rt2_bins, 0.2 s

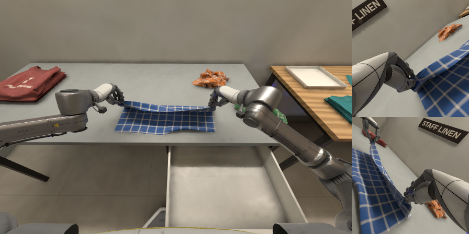R 605 -182 921, 31 24 -92, 73 57 39, 0, tips 18 48 135, 28 57 136, 6 52 134, -12 51 132. L 632 282 922, 37 -11 -92, -88 26 -39, 0, tips 18 -44 133, 25 -60 135, 6 -59 135, -11 -55 131. Base. Head 0 49. Camera 133 0 1367, 66 0 -75, 0 -100 0

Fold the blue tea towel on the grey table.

0 113 129 117 126 131 132 255 128 128 128 128 128 128 128 128 128 128 128 128 114 128 117 128 131 133 255 128 128 128 128 128 128 128 128 128 128 128 128 128 128 128 128 128
